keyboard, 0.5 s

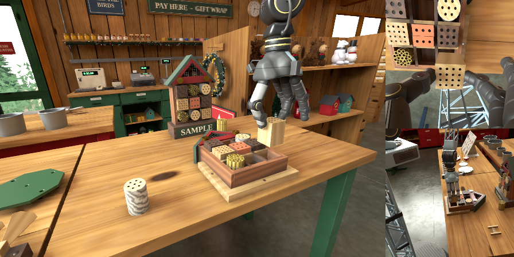R 220 150 487, 3 100 1, 92 -4 39, 44, tips 0 -35 175, 30 96 176, 0 32 177, -30 95 176. Base. Camera 325, -2 33 94, 100 5 0

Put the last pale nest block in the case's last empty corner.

> a4 f8 s3 x15
